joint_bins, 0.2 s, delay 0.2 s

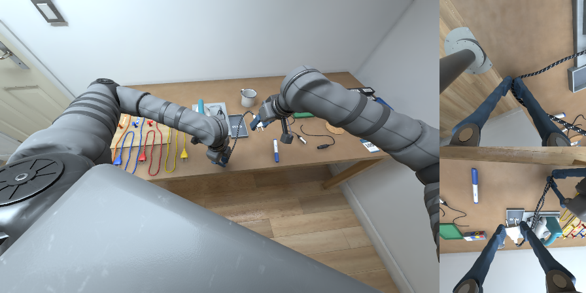R joints 78 23 -77 113 95 -101 77, 504 42 990, 33 29 -90, -66 75 0, 33. L joints 72 47 -98 132 86 -90 20, 377 137 827, 14 -11 -98, 99 -8 14, 5. Camera 85 28 1415, 51 22 -83, 40 -92 0

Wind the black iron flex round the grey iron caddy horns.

128 128 128 128 128 128 128 0 128 126 127 130 127 126 132 1
